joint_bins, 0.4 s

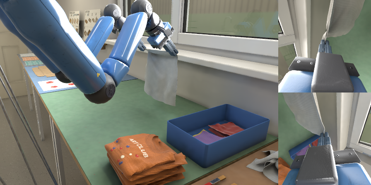R joints -23 31 111 -16 -99 -76, 650 -47 1080, 71 0 -71, 71 0 71, 2. L joints -4 27 117 -3 -100 -88, 649 181 1074, 70 0 -71, -71 0 -70, 3. Torso joints 638. Base. Camera 39 -735 1209, 51 80 -32, 84 -54 0

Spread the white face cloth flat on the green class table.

128 128 128 128 128 128 5 128 128 128 128 128 128 11 128 129 109 128
